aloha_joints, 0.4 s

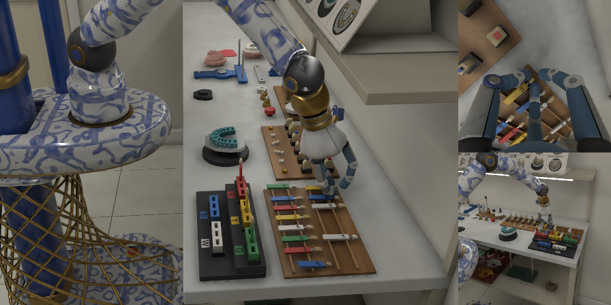R joints 31 44 -7 85 24 36 14, 574 -325 24, 33 -4 -94, 36 -92 17, 15, tips 0 -15 147, 13 7 147, -14 8 147. Torso joints 454. Base. Camera 285 -1126 596, 8 85 -52, 100 -8 0
[0.548, 0.761, -0.123, 1.487, 0.419, 0.635, 0.241, 0.11, 0.000, -0.015, 0.147, 0.013, 0.007, 0.147, -0.014, 0.008, 0.147, 0.454, 0.000, 0.000, 0.000]

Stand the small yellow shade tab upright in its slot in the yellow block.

[0.548, 0.762, -0.122, 1.488, 0.420, 0.632, 0.241, 0.04, 0.000, -0.012, 0.146, 0.009, 0.005, 0.147, -0.009, 0.005, 0.145, 0.454, 0.000, 0.000, 0.000]
